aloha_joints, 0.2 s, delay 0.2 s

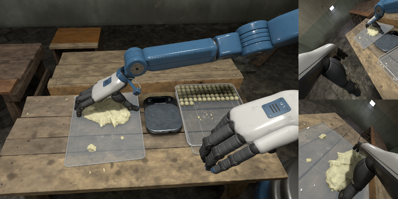R joints 48 23 -34 48 37 -49 4, 970 -369 -4, 0 -1 -100, 100 7 0, 136, tips 21 -53 149, 30 185 147, 5 185 148, -18 186 143, -44 180 115. L joints 72 27 -85 125 38 -99 91, 602 -19 237, 0 0 -100, -100 0 0, 136, tips 21 16 175, 30 -149 177, 6 -149 178, -18 -150 173, -40 -147 146. Torso joints 178. Camera 842 261 694, -5 -71 -70, -100 6 1
[1.263, 0.469, -1.482, 2.174, 0.660, -1.725, 1.589, 1.00, 0.021, 0.016, 0.175, 0.030, -0.149, 0.177, 0.006, -0.149, 0.178, -0.018, -0.150, 0.173, -0.040, -0.147, 0.146, 0.832, 0.410, -0.589, 0.837, 0.644, -0.850, 0.061, 1.00, 0.021, -0.053, 0.149, 0.030, 0.185, 0.147, 0.005, 0.185, 0.148, -0.018, 0.186, 0.143, -0.044, 0.180, 0.115, 0.178]

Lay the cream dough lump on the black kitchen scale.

[1.263, 0.469, -1.482, 2.174, 0.660, -1.725, 1.589, 1.00, 0.021, 0.016, 0.175, 0.030, -0.149, 0.177, 0.006, -0.149, 0.178, -0.018, -0.150, 0.173, -0.040, -0.147, 0.146, 0.833, 0.409, -0.589, 0.837, 0.642, -0.847, 0.064, 1.00, 0.022, -0.051, 0.150, 0.030, 0.182, 0.150, 0.005, 0.183, 0.151, -0.018, 0.183, 0.146, -0.044, 0.177, 0.118, 0.178]
